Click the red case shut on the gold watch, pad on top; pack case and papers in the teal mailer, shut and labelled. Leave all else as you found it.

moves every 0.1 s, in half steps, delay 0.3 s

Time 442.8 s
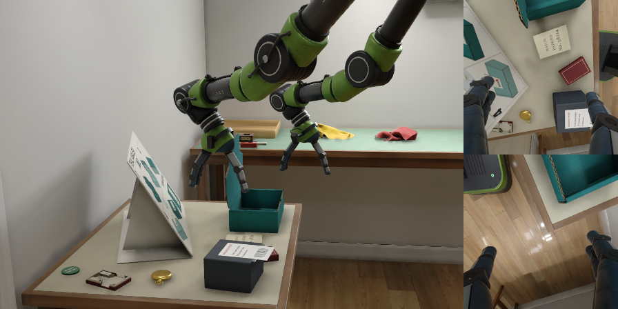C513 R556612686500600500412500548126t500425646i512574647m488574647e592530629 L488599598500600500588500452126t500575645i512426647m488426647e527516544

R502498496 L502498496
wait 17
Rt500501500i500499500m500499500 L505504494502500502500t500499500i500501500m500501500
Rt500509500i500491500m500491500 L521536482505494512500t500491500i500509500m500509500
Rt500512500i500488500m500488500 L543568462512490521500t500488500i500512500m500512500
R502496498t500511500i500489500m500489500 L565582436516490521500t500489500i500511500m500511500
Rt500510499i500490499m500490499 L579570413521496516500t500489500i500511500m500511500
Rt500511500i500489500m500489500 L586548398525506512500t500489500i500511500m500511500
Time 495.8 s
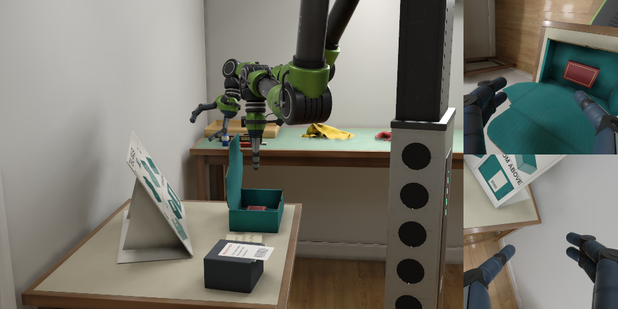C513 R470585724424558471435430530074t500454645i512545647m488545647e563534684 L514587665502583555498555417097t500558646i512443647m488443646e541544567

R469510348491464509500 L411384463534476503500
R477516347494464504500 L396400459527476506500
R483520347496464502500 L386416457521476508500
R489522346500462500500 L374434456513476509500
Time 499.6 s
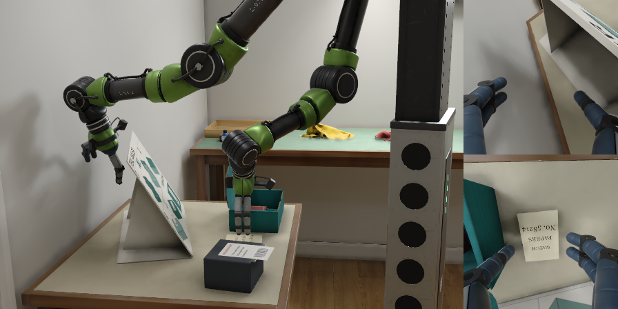C513 R505631611500600499490499401074t500454645i512545647m488545647e570541638 L409593625485581557574548452097t500558646i512443647m488443646e485521574

R500516502
R498536502
R498546502
R500544502
R500538502
R502534502
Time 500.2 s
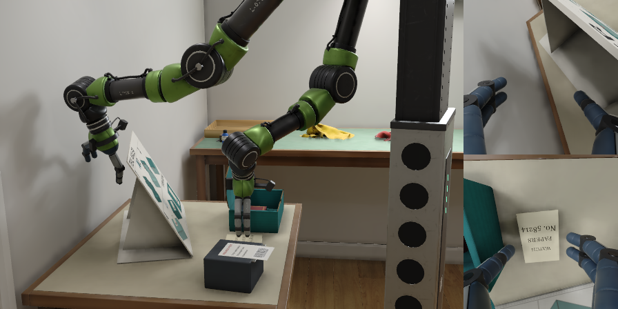C513 R504635612500600499490499401074t500454645i512545647m488545647e567540636 L410593625485581557574548452097t500558646i512443647m488443646e485521574

R502524500
hold
hold
R504512504498500500500
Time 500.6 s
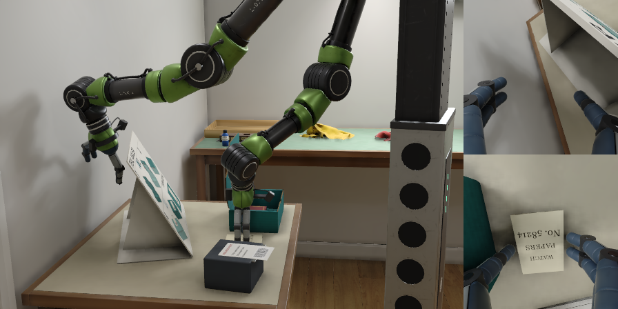C513 R504641612500600499490499401074t500454645i512545647m488545647e563538634 L409593625485581557574548452097t500558646i512443647m488443646e485521574

Rm500502500
Rt500501501i500502501
Rt500501501
Rt500509490i500491489m500491489
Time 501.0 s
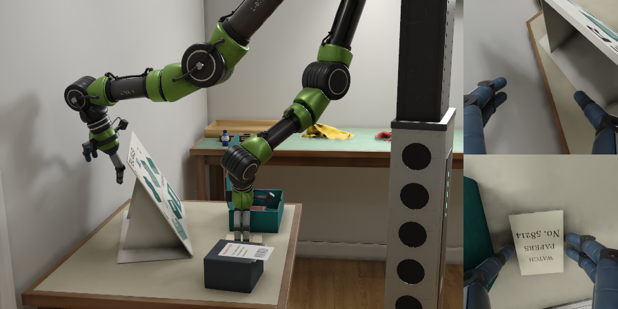C513 R504641611500600499490499401074t500453645i512544646m488544646e563538633 L410593625485581557574548452097t500558646i512443647m488443646e485521574

Rt500514484i500488484m500487484
Rt500514486i500487486m500488486
R502500500t500506501i500500504m500500504
Rt500505507i500500508m500499508
